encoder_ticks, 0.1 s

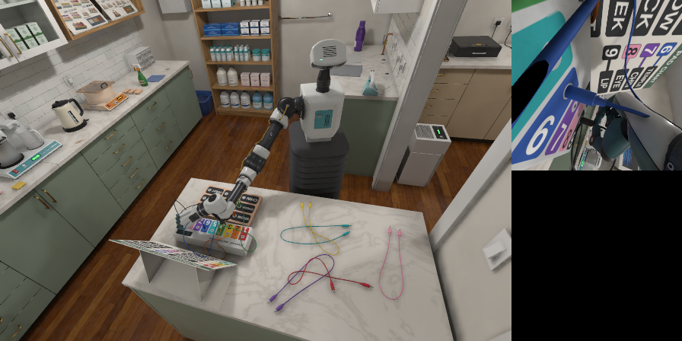R joints 43 33 38 -42 -55 8, 489 -727 972, -44 -77 -46, 87 -50 0, 0, tips 17 38 107, 19 54 110, 7 45 63, -10 43 57, -22 42 51. Torso joints 366. Base. Camera 1171 -270 1898, -73 -7 -68, -2 100 -9
2539,2428,2486,1566,1422,2134,0,17,38,107,19,54,110,7,45,63,-10,43,57,-22,42,51,366,0,0,2048

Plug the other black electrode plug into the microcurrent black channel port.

2537,2424,2485,1567,1420,2134,1,17,32,108,18,61,108,7,42,72,-10,42,63,-21,40,58,366,0,0,2048
